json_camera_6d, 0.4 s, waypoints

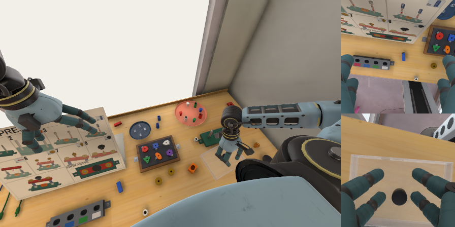R 259 196 571, 20 83 53, -85 41 -32, 35, tips 19 -26 131, 19 26 131, -19 26 131, -19 -26 131. L -285 55 353, 0 62 79, 91 -33 26, 112, tips 19 66 131, 19 -66 131, -19 -66 131, -19 66 131. Base. Head -25 52. Camera 632, 0 -61 -79
{"right": {"position": [0.259, 0.196, 0.571], "rotation": [0.486, 0.384, -0.785, -0.850, 0.414, -0.324], "gripper": 0.035, "thumb": [0.019, -0.026, 0.131], "index": [0.019, 0.026, 0.131], "middle": [-0.019, 0.026, 0.131], "ring": [-0.019, -0.026, 0.131]}, "left": {"position": [-0.285, 0.055, 0.353], "rotation": [-0.423, -0.714, 0.558, 0.906, -0.332, 0.261], "gripper": 0.112, "thumb": [0.019, 0.066, 0.131], "index": [0.019, -0.066, 0.131], "middle": [-0.019, -0.066, 0.131], "ring": [-0.019, 0.066, 0.131]}, "base": [0.000, 0.000, 0.000], "head": [-0.436, 0.908]}

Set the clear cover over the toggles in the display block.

{"right": {"position": [0.259, 0.202, 0.579], "rotation": [0.488, 0.391, -0.780, -0.850, 0.417, -0.323], "gripper": 0.035, "thumb": [0.019, -0.026, 0.131], "index": [0.019, 0.026, 0.131], "middle": [-0.019, 0.025, 0.131], "ring": [-0.019, -0.025, 0.131]}, "left": {"position": [-0.285, 0.056, 0.352], "rotation": [-0.423, -0.714, 0.558, 0.906, -0.332, 0.261], "gripper": 0.112, "thumb": [0.019, 0.066, 0.131], "index": [0.019, -0.066, 0.131], "middle": [-0.019, -0.066, 0.131], "ring": [-0.019, 0.066, 0.131]}, "base": [0.000, 0.000, 0.000], "head": [-0.435, 0.908]}
